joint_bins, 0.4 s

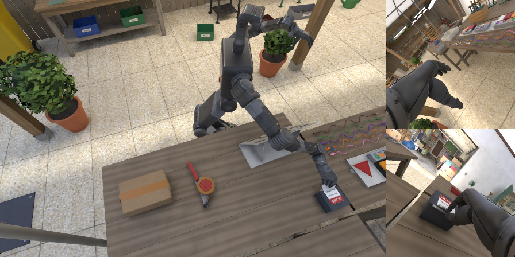R joints 67 55 -102 66 16 -71 119, 527 -618 91, 17 -47 -87, 30 -81 50, 0, tips 15 42 123, 17 55 125, 6 44 64, -10 41 57, -22 41 52. L joints 51 58 -26 124 54 -86 37, 470 268 364, 24 -3 -97, -96 14 -24, 94, tips 15 7 124, 21 -101 126, 4 -101 126, -13 -102 122, -27 -99 105. Torso joints 378. Base. Camera -175 -999 1281, -7 53 -84, 100 5 -5

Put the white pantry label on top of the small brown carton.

145 139 124 143 134 122 116 0 128 129 128 128 129 128 128 128 127 127 130 126 128 129 127 129 128 128 128 128 127 128 249 128 128 128 128 128 128 128 128 128 128 128 128 128 128 128 127 128 128 128
